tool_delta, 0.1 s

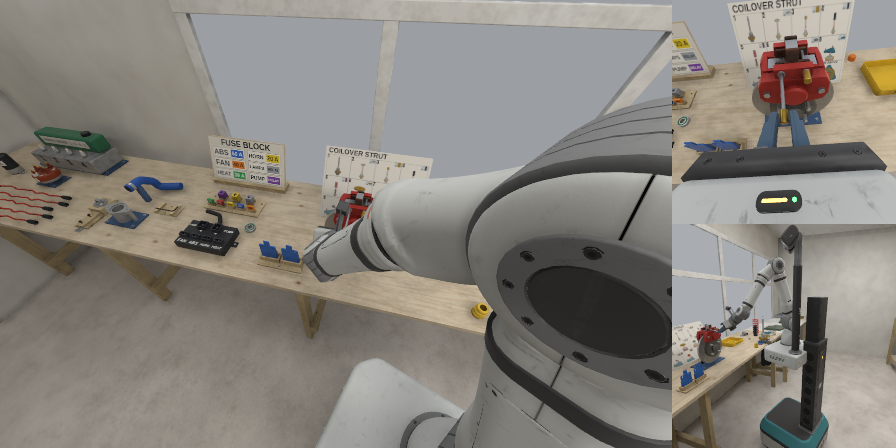R 22 498 425, 19 59 79, 97 0 -23, 17. Base. Head 31 48. Camera 765, 0 74 67, 100 0 0

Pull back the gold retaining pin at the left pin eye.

R500500500500500500511 B500500500
